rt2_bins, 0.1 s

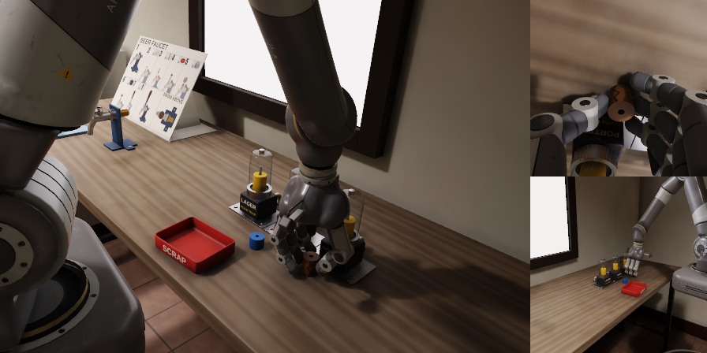R 502 1 32, 11 3 -99, -27 96 0, 25, tips 0 -23 175, 30 21 177, 0 25 178, -30 20 177. Camera 44 -416 485, 57 70 -43, 80 -60 6

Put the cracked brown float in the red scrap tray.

0 128 128 129 128 128 128 236 128 131 128 128 127 128 128 126 127 128 127 128
